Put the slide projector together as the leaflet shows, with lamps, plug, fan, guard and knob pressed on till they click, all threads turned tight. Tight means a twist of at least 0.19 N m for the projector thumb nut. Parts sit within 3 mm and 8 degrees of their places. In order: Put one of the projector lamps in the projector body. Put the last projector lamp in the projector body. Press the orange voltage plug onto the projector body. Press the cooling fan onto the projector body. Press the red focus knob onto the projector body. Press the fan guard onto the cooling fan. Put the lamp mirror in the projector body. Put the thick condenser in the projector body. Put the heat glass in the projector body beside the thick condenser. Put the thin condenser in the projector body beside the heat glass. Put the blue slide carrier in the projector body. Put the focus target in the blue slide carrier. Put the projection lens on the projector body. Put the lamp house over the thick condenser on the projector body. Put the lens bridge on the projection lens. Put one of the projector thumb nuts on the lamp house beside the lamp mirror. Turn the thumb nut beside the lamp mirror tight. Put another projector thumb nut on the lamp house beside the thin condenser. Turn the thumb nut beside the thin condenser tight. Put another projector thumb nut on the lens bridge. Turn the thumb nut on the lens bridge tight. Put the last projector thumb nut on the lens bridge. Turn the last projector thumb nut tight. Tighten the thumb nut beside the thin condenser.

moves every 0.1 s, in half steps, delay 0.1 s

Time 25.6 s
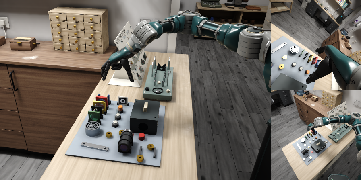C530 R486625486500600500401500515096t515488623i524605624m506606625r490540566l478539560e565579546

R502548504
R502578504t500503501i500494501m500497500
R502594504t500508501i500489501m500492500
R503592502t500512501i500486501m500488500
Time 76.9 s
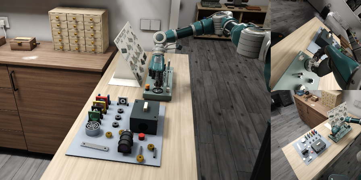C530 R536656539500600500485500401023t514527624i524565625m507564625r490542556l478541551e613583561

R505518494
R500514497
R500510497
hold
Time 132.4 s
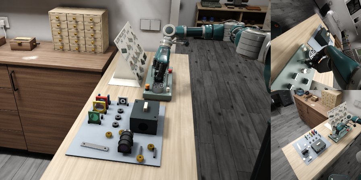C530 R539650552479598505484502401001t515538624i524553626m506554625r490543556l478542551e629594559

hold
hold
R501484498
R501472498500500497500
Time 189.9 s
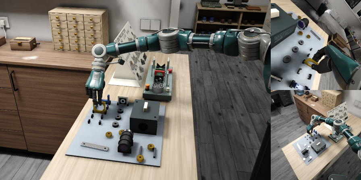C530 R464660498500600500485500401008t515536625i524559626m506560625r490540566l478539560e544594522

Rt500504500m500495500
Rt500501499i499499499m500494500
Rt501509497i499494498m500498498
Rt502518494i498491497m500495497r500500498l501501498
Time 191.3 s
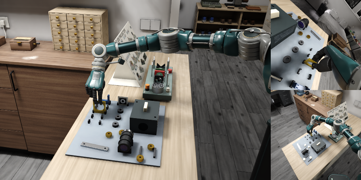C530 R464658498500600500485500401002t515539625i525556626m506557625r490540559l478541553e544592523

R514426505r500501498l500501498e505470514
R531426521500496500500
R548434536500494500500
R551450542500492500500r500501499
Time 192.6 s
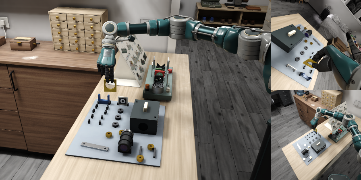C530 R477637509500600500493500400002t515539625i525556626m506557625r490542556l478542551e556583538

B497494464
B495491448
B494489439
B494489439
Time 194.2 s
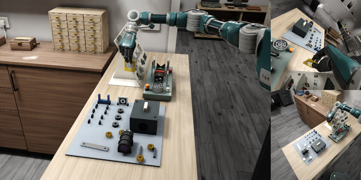C530 R502631563501600500469500405002t515539625i525556626m506557625r490542556l478542551e585582569

R588462542498490496500
R596466546498488496500
R598468547498486496500
R599472545499486494500
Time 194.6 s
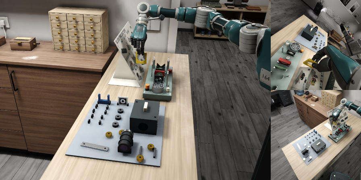C530 R519624571504600498476499403002t515539625i525556626m506557625r490542556l478542551e599578574

R599488545499486494500
R591508542499488494500e551496509
R563544530499492494500
R529574515498496493500
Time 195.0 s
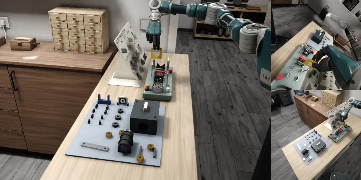C530 R540626581507600498485499401002t515539625i525556626m506557625r490542556l478542551e610576577

R508578503
R500564497500500497500
R501542496i496486495r499501500
R502524497501500498500
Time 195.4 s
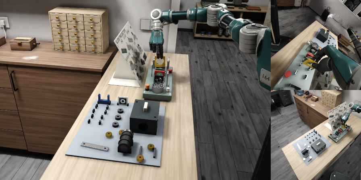C530 R540640582510599497486499401002t514539625i524556626m506557625r490542556l478542551e608577576

R504510498
R501502498500500500500
R501500498
hold
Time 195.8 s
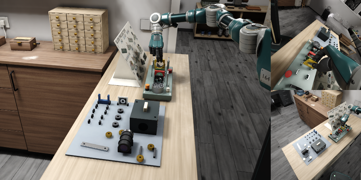C530 R540641582511599497486499401002t514539625i523556627m506557625r490543556l478542551e607577576

hold
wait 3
R498498496
hold
hold
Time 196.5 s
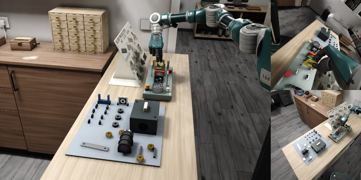C530 R540641582511599497486499401002t514539625i523556627m506557625r490543556l478542551e607578576

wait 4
R502500497498502496500
R502502497499504492500
R502504497499506489500
R501504496500506490500
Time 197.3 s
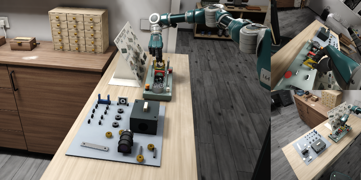C530 R540642582515599496484499401002t514539625i523556627m506557625r490543556l478542551e605578576

R501504498499504494500
R501504498
R502504497
R502504497
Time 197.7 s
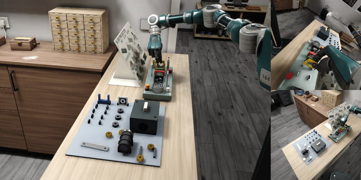C530 R540643582518598495482499402002t514539625i523556627m506557625r490543556l478542551e604578575

R502504497
R502504497
R502504497
R501504498
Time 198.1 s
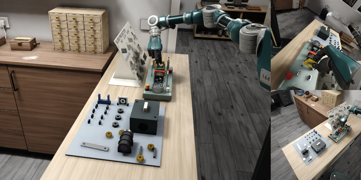C530 R540645582518598495482498402002t514539625i523556627m506557625r490543556l478542551e603578575

hold
R500498497
R502498497502500504500t503523491i498486494
R505500496501500508500
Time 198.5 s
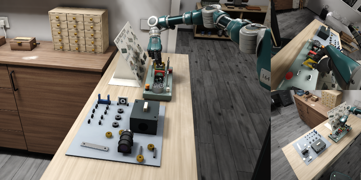C530 R540645582517598496482499402002t514539625i523556627m506557625r490543556l478542551e603578575

R510500497501500511500
R510500497501500511500
R510500497501500508500
R508502496501500508500
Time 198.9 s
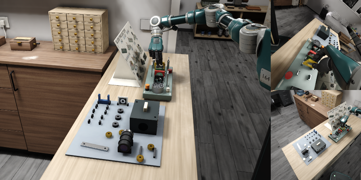C530 R541646581510599496482498402002t514538625i525555626m506557625r490543556l478542551e608577576

R507502498501500508500
R508502496501500508500
R507502498501500506500
R507504498501500506500
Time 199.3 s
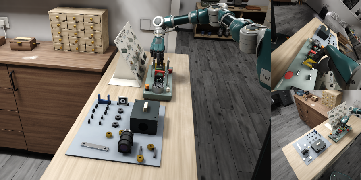C530 R542646581504600497482498402002t514538625i525555626m506557625r490543556l478542551e612577577

hold
hold
hold
R501510498
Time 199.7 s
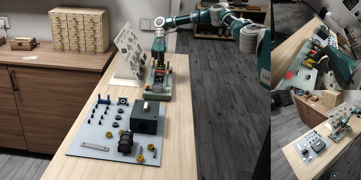C530 R542647581503600497482498402002t514538625i525555626m506557625r490543556l478542551e613576577

R502522497
R502522497
R501516498t503518494i497490496m499492496
R501508498t501506498i499497499m500497499
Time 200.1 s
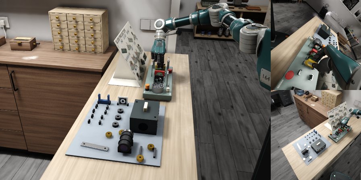C530 R542651581503600497482498402002t514539625i525555626m506557625r490543556l478542551e612577577

Rt500499500i500501500m500501500
R502500497t500499500m500502500
Rt500499500i500502500m500503500
Rt500498500i500502500m500503500
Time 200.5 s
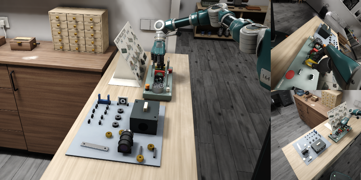C530 R542652581503600497482498402006t514536625i525557626m506557625r490543556l478542551e612577577

Rt500494499i500506499m500507500r500499501l500499501
Rt501496499i500504499m500508500r500498504l500500503
R501500496t501498499i499503499m501509501r500499503l501498505
Ri499500500m501509502r500499507l501499503
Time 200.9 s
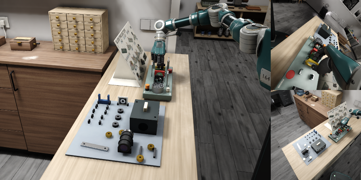C530 R543652582503600497482498402014t515532624i524562625m506560623r490541559l478541554e612577577

Rl501498505
R501500496m500507502
R501498496r500500502
Rm500506503r500500502l500500502
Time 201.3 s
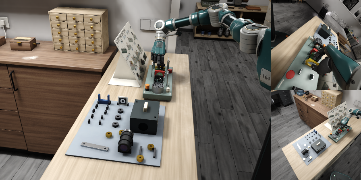C530 R543651582503600497482498402015t515532624i524561626m506564624r490541565l479539559e612577577

hold
R499500494
hold
R499498494m501505502
R499488494
R501476496
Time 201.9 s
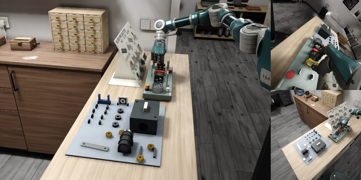C530 R542650581503600497482498402017t515532624i524561626m507566627r490541566l478539560e612577577

R502476497m500502500
R502482497m499495499
R501490498m499493498
Rm500493499
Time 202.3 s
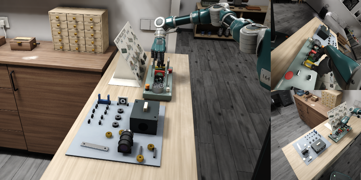C530 R542646581503600497482498402016t515532624i524561626m506565626r490541566l478539560e613576577

R501498498m500496499
hold
hold
Rt500499501i500502501
Rt500490502i500513502m499493494
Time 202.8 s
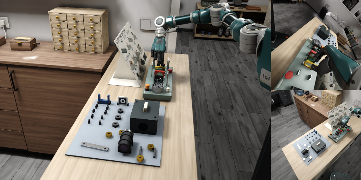C530 R542646581503600497482498402014t515532624i524562626m506561625r490541566l478539560e613576577

Rt500474502i498529502m499482476
Rt500463500i495537499m499484461
Rt500465497i495532496m501492460
Ri493518495m501499476
